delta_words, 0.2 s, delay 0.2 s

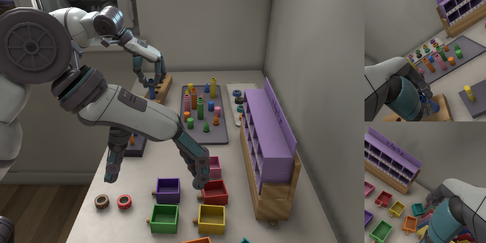R -60 326 346, 0 100 0, 100 0 -2, 119, tips 21 -14 152, 30 130 154, 6 130 155. L -134 456 962, 2 100 1, -100 2 0, 11, tips 22 -39 153, 34 -68 154, 9 -73 155. Base. Camera 554, -2 55 84, 100 4 0

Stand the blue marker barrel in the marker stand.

R right 0 L down 22 near 2 tipaway 2 tipright 1 close 11t500499500i500500500m500500500 B500500500
